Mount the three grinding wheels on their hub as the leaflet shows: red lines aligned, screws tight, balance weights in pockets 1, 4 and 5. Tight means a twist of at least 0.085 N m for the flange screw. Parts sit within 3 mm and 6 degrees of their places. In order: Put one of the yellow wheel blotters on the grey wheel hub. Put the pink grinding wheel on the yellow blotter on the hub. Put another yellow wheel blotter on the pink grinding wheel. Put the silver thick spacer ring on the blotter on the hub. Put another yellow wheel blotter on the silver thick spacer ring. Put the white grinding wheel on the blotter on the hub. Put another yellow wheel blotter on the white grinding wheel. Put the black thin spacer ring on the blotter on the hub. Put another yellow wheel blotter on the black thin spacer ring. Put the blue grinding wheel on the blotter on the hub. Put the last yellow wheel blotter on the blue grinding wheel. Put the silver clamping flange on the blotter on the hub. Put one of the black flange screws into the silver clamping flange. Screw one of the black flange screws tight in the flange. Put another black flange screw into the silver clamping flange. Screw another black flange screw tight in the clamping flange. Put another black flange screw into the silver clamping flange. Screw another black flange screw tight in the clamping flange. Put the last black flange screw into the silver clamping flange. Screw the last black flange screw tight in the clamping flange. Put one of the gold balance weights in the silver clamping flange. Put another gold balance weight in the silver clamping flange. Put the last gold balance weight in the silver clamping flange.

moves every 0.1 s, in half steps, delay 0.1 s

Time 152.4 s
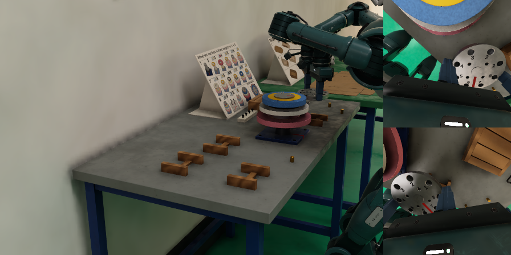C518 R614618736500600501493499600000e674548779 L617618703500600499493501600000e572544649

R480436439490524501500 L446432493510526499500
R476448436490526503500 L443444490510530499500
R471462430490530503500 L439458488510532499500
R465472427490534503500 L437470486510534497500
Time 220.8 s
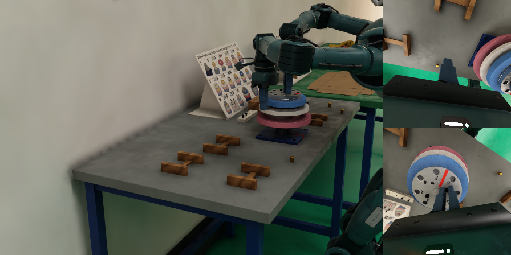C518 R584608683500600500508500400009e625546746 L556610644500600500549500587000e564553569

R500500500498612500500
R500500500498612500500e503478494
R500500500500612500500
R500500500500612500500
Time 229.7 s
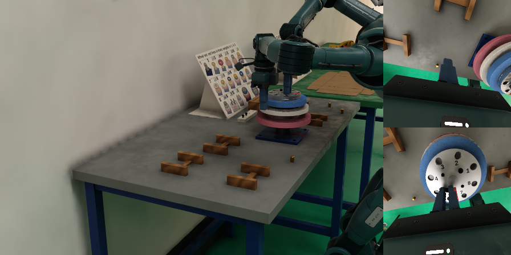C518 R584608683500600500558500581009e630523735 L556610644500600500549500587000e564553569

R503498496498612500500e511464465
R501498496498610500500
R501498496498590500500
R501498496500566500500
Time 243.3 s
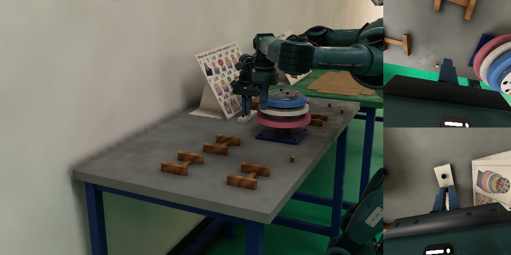C518 R554646745500600500413500549009e626568750 L556610644500600500549500587000e564553569

R502484500
R503466496500492500500
R503450490500482500500
R507436479500464500500
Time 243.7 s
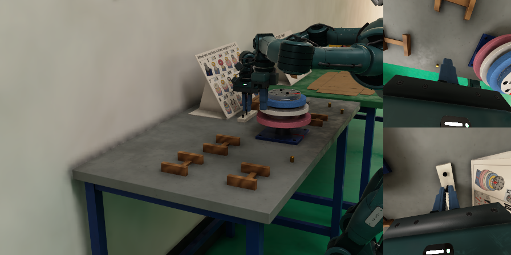C518 R554641745500600500411500546009e626566751 L556610644500600500549500587000e564553569

R510430471500448500500e513452512
R513428465500436500500e509448507
R513430463500432498500e510456503
R513432463500432498500
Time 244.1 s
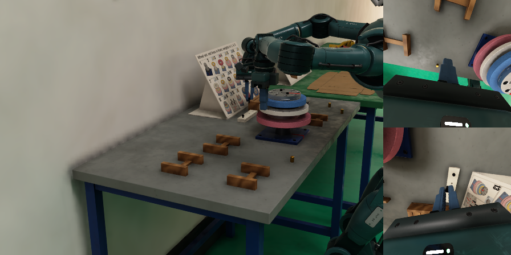C518 R557626739500600500400500508009e629556753 L556610644500600500549500587000e564554569

R513432463500432500500
R516436460500430500500
R516442456500430498500
R517450450500430498500
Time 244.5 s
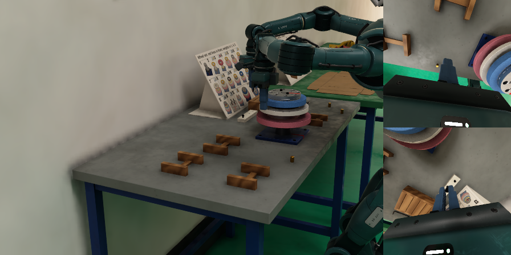C518 R560612731499600500409500459009e631549754 L556610644500600500549500587000e564554569

R520458444500430500500
R522468440500432500500
R525476437500432498500
R525482431500430498500
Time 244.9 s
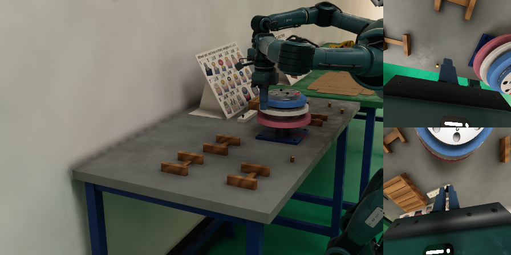C518 R564604719500600500440500420009e632545753 L556610644500600500549500587000e564554569

R526484427500430500500e492486485
R526486427500432500500
R526488427500432500500
R525490431500434500500
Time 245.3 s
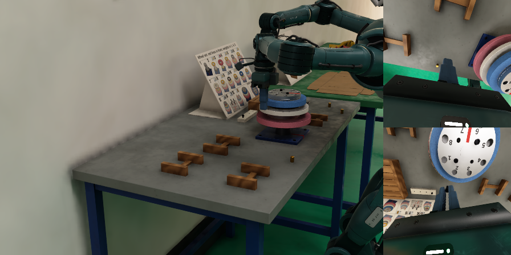C518 R570601704500600500487500401009e630542750 L556610644500600500549500587000e564554569

R523492434500438498500
R520498444500448498500
R516502454500458500500
R512508467500468500500
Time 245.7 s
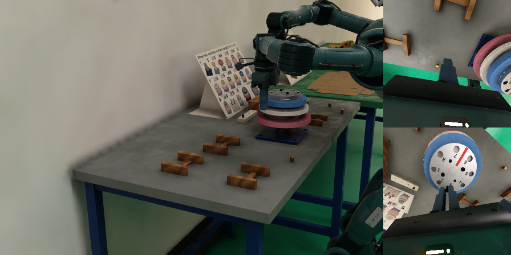C518 R574600691500600500528500404009e627542746 L556610644500600500549500587000e564554569

R509512477500478500500
R504514486500488500500
R501510496
R500506500
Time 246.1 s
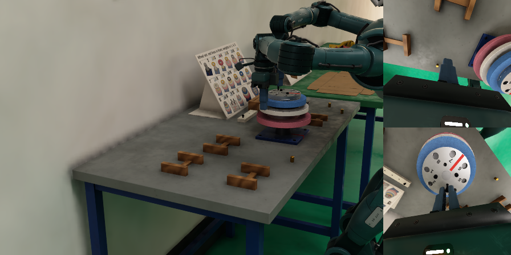C518 R576602687500600500542500409009e625544744 L556610644500600500549500587000e564554569

hold
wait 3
R500502500
R498506500
R500510502
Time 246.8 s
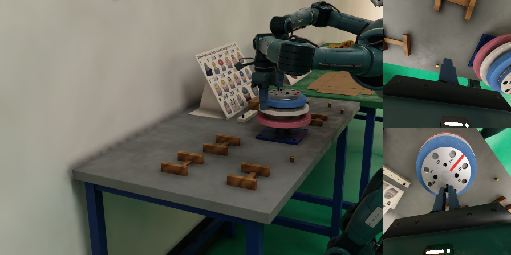C518 R576602687500600500541500409009e625544744 L556610644500600500549500587000e564554569

R500512502
R500512500
R500512500
R500512500
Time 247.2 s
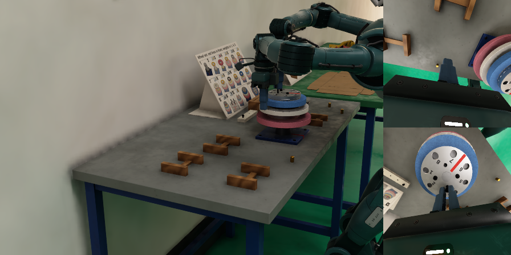C518 R576605687500600500541500409009e625545744 L556610644500600500549500587000e564554569

R500512500
R500510500
R500508500
hold
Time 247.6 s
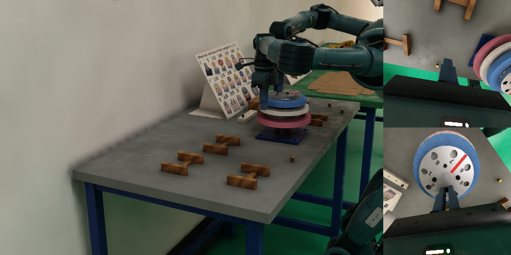C518 R576607687500600500541500409009e625546745 L556610644500600500549500587000e564554569

hold
R500502500498522500500e500492498
R500502500498550500500
R500502500500580500500
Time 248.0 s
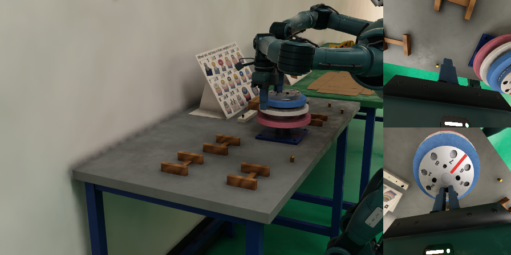C518 R576607687500600500537500407009e625546745 L556610644500600500549500587000e564554569

R498502500500602500500
R498502500498614500500
R498502500498616500500e505478495
R498500500500616500500
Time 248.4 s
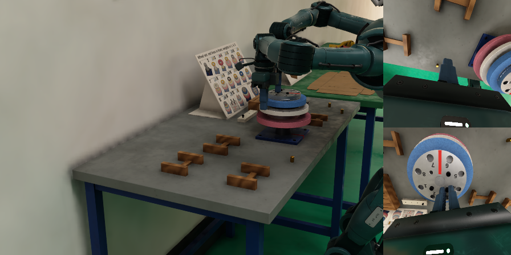C518 R576607687500600500470500405009e625543744 L556610644500600500549500587000e564554569

R500500500500614500500
R500500500500616502500
R500500500500614502500
R500500500500614500500e504476488
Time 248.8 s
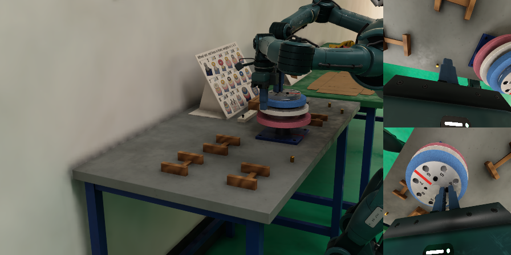C518 R576607687500600500409500458009e626539742 L556610644500600500549500587000e564554569

R500500500498616500500
R500500500498616502500
R500500500500614500500
R500500500500614500500e504470482
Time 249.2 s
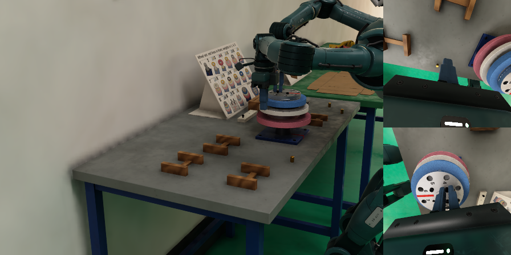C518 R576608687500600500408500539009e627534740 L556610644500600500549500587000e564554569

R500500498500616500500
R500500498500616500500
R500500498498616500500
R500500498498614502500e507468477
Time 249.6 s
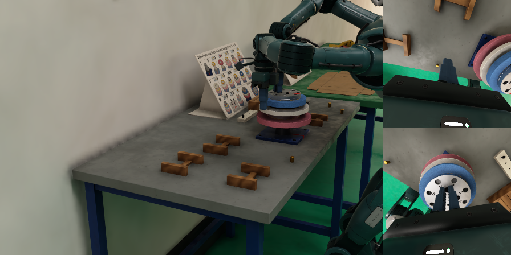C518 R576608687500600500468500595009e628529737 L556610644500600500549500587000e564553569

R500500498498614502500
R500498498500616500500
R500498498498616500500
R500498498498614500500
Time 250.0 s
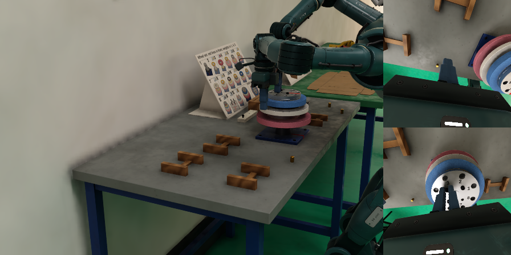C518 R576608687500600500548500588009e629522732 L556610644500600500549500587000e564553569

R500498498498614500500
R501498496498614500500e510470457
R501498496500612500500e507476465
R499498496500592500500e502490482
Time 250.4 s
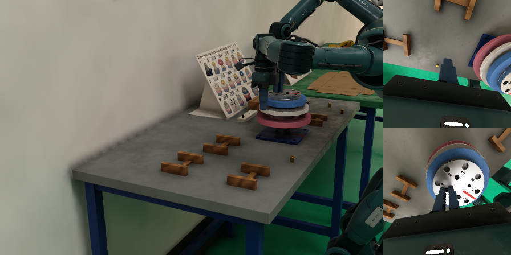C518 R576608688500600500597500524009e631516725 L556610644500600500549500587000e564554569

R499498496498568500500
R499498496498536502500
hold
R499498496500502500500
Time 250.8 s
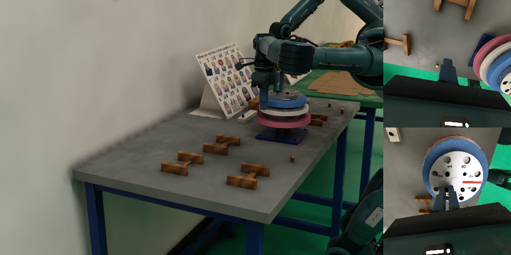C518 R576608688500600501596500473009e631514722 L556610644500600500549500587000e564554569

R499498496498500500500
hold
hold
R500500500500500500500
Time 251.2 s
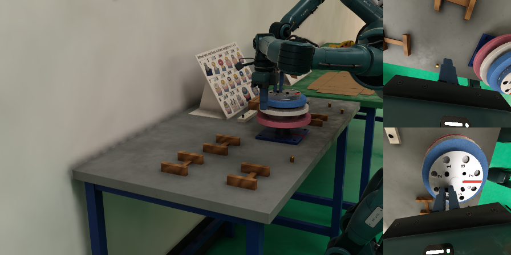C518 R576608688500600501596500471009e631514722 L556610644500600500549500587000e564554569

hold
hold
hold
R498498498500474500510
R499498496500450500509
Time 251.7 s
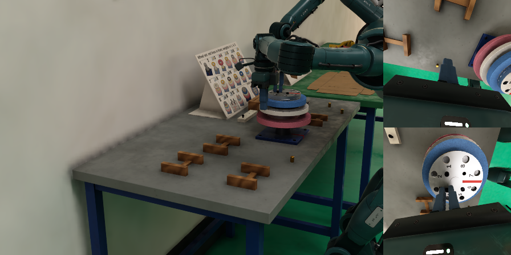C518 R576608688500600501596500472009e631514722 L556610644500600500549500587000e564554569

R500498498500422500500
R500500500500402500500
R500502502500390500500
R500502502502388500500
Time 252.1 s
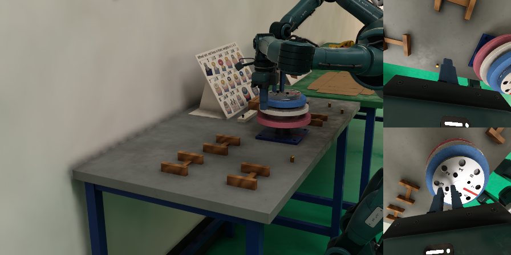C518 R576607687500600500595500532018e630518727 L556610644500600500549500587000e564554569

R500500500502388500500
R500500500502388500500
R500500502500388500500
R500500500500390500500
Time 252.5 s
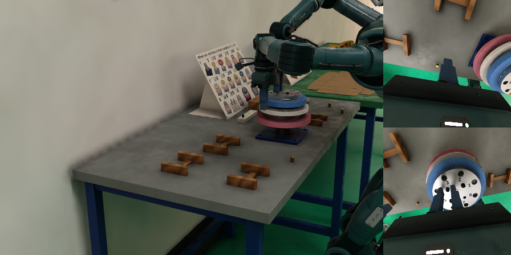C518 R576607687500600500542500591018e629524734 L556610644500600500549500587000e564554569

R500500500502390500500e496522518
R500502500502388500500
R502502500502388500500
R500500500500388500500
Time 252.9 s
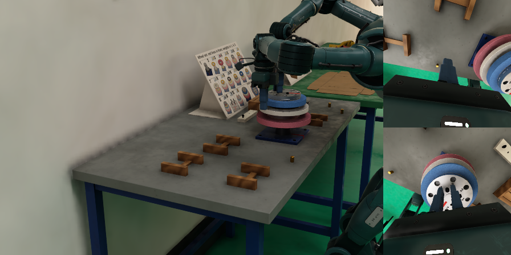C518 R576608687500600500463500593018e627530738 L556610644500600500549500587000e564553569

R500500500500388498500
R500500500502388498500e497520510
R500500500502388500500
R500500500500388500500
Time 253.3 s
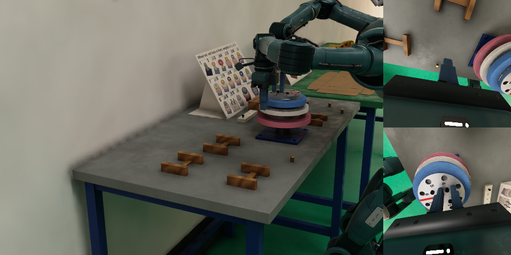C518 R576607687500600500407500538018e626536741 L556610644500600500549500587000e564553569

R500502500500388500500
R500500502500388500500
R500500500502388500500e497514504
R500500500502388500500
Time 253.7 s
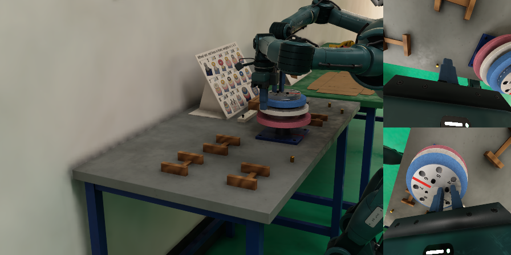C518 R576607687500600500409500459018e626540743 L556610644500600500549500587000e564553569

R500500498502388500500
R500502500502390498500
R500500500500388498500
R500500500500392500500e499514506
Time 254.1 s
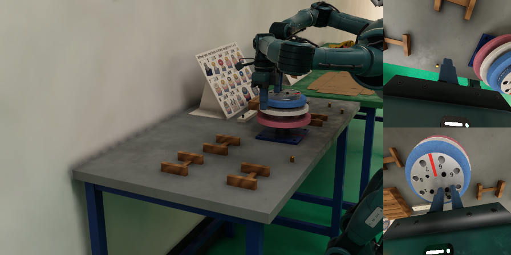C518 R576608687500600500466500406018e625544744 L556610644500600500549500587000e564554569

R500500500500410500500
R500500500502436500500
R500500500502466500500
R500500500500488500500
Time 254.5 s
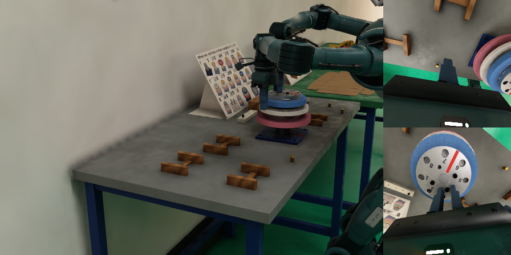C518 R576607687500600500524500403018e625547745 L556610644500600500549500587000e564554569

hold
hold
R500502500500500500500
R500502500500500500483
R500502500
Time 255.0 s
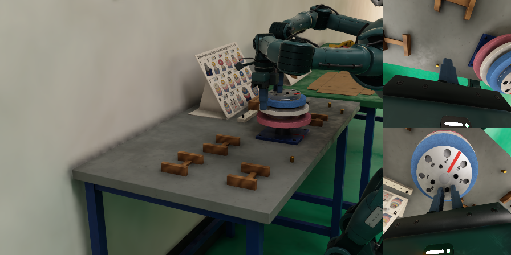C518 R576608687500600500526500403018e625547745 L556610644500600500549500587000e564554569

hold
hold
R500502500500504500500
R500502500500522500500
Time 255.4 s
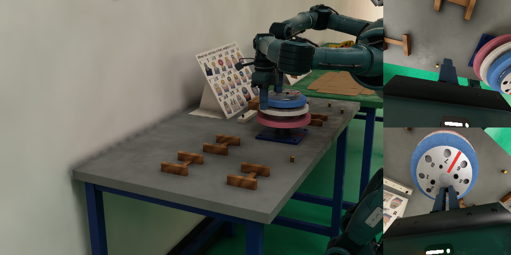C518 R576608687500600500526500403009e624547745 L556610644500600500549500587000e564554569

R500502500500546500500
R500502500500576500500
R500500500498598500500e503482496
R500500500498610500500
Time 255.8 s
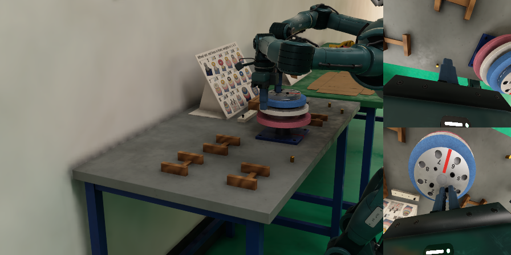C518 R576608687500600500494500400009e625546744 L556610644500600500549500587000e564554569

R500500500500612500500
R500500500500612500500
R500500500500612502500
R500500498498612502500e505476493
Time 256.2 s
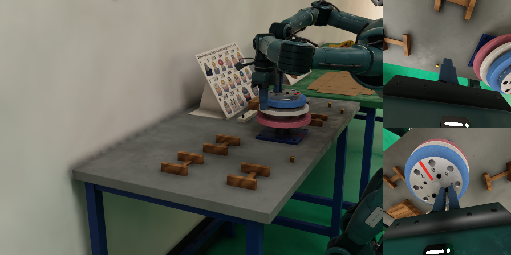C518 R576608687500600500425500434009e625542743 L556610644500600500549500587000e564553569

R500500498498612500500
R500500498498612500500
R500500498500610500500
R500500498500610500500
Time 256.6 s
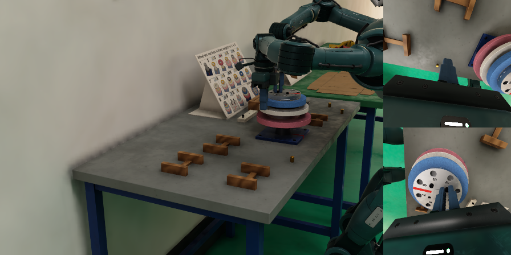C518 R576608687500600500400500510009e626538742 L556610644500600500549500587000e564554569

R500500498500612502500e504474488
R500500498498612502500
R498500498498612500500
R498500498498612500500e505472480
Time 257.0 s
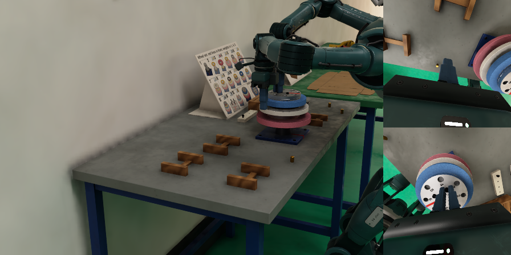C518 R576608687500600500438500578009e627533740 L556610644500600500549500587000e564553569

R498500498500612500500
R498498498500612502500
R498498498500612502500
R498498498498612502500
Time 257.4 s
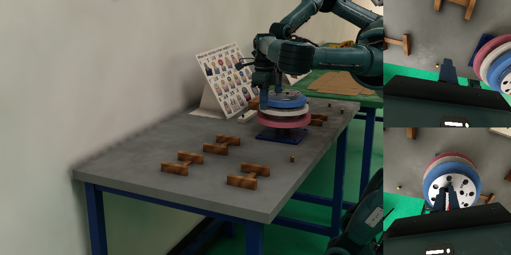C518 R576608687500600500514500599009e628528736 L556610644500600500549500587000e564554569

R498498498498612500500
R498498498498612500500
R498498498500612500500e509466465
R498498498500612502500
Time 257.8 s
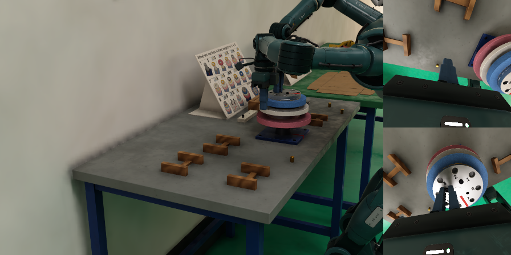C518 R576608687500600500581500558009e629522732 L556610644500600500549500587000e564553569

R498498498500608502500
R498498498498590500500
R498498498498564500500
R498498498500534502500
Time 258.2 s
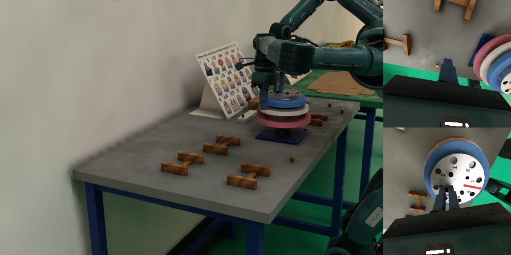C518 R576608687500600500599500487009e631516724 L556610644500600500549500587000e564553569

R498498498500512502500
hold
hold
R500500500500500500500
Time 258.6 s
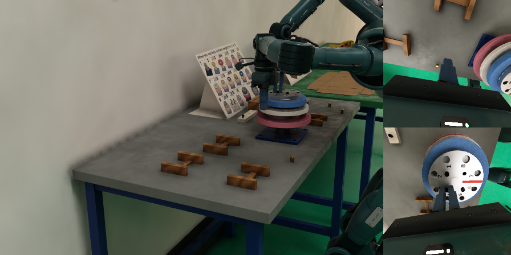C518 R576608687500600501596500471009e631515723 L556610644500600500549500587000e564553569

hold
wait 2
R500498498500476500510
R500498498500450500509
R500500500500422500500
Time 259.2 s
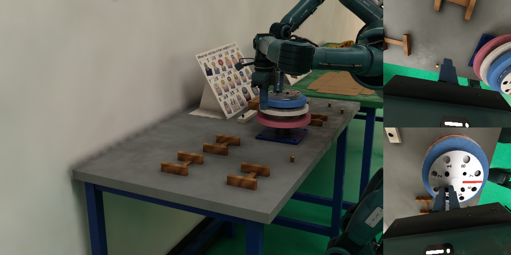C518 R576608687500600501597500477014e631516723 L556610644500600500549500587000e564553569

R500500500500400500500
R500500500500390500500
R500500500502388500500
R500500500502388500500
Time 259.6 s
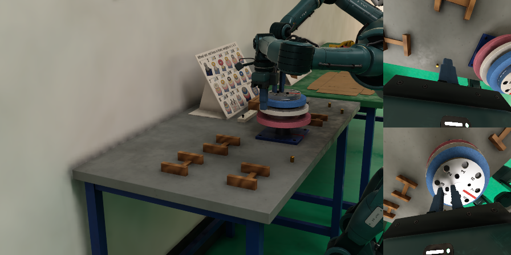C518 R576608687500600500591500542018e630521730 L556610644500600500549500587000e564553569

R500500500502388500500
R500500502502388500500
R500502500502388500500
R500502500500388498500e494524515
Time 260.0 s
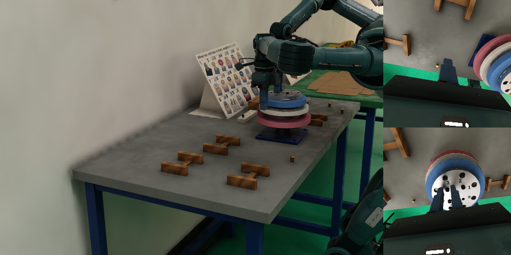C518 R576608687500600500532500595018e628527736 L556610644500600500549500587000e564553569

R500500500500388498500
R500500500500388500500
R500500500500388500500
R500500500502388500500
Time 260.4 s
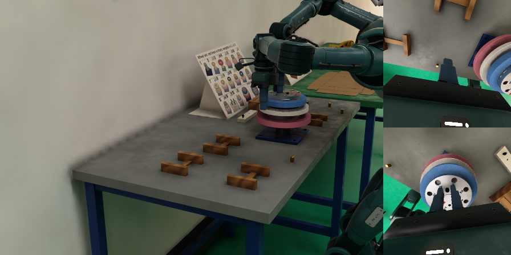C518 R576608687500600500453500589018e627532739 L556610644500600500549500587000e564553569

R500500500502388500500
R500502500500388500500
R500500500500388500500e497518508
R500500502502388500500
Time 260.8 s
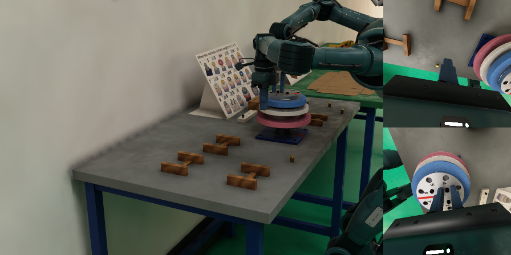C518 R576608687500600500404500527018e626538742 L556610644500600500549500587000e564553569

R500500500502388500500
R500500500500388500500
R500500500500386498500
R500502500502386498500e496516501
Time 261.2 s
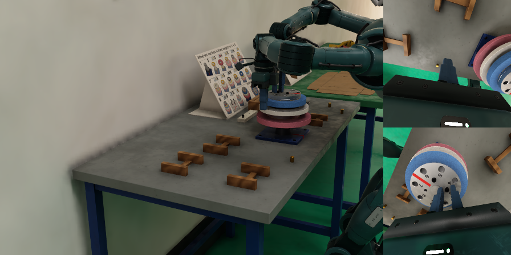C518 R576608687500600500414500449018e625542744 L556610644500600500549500587000e564553569

R500502498502388500500
R500500500502388500500
R500500500500392500500
R500500500500410500500
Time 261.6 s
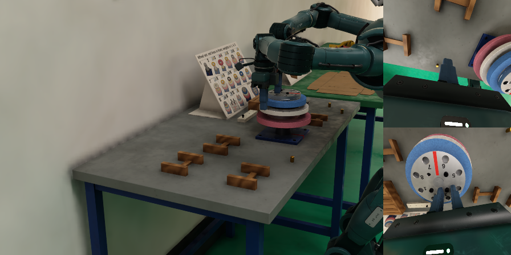C518 R576608687500600500478500402018e625546744 L556610644500600500549500587000e564553569

R500500500500434500500e500500500
R500500500500464500500
hold
hold
